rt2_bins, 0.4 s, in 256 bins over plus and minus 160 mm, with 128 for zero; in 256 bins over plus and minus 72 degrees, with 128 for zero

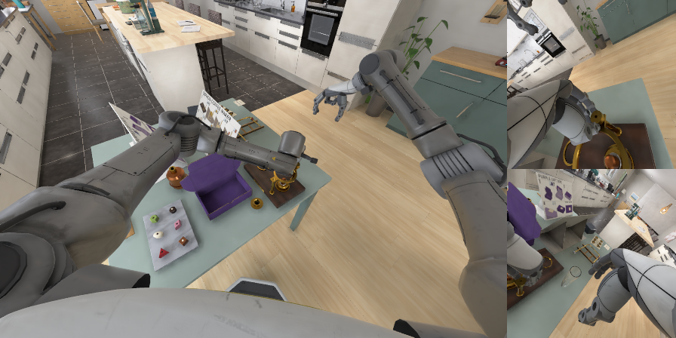R 784 -198 335, 0 0 -100, 55 84 0, 74, tips 11 6 134, 25 96 136, 7 96 135, -11 43 72. L 658 -102 153, 1 0 -100, -95 32 -1, 9, tips 16 -37 132, 25 -70 136, 6 -53 131, -11 -46 60. Base. Camera 133 11 736, 62 9 -78, 14 -99 0

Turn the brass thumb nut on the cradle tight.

0 128 128 128 128 128 128 74 128 128 128 128 128 128 128 128 128 128 128 128 128 128 128 128 128 128 254 127 130 130 128 127 129 127 134 124 128 128 128 128 128 128
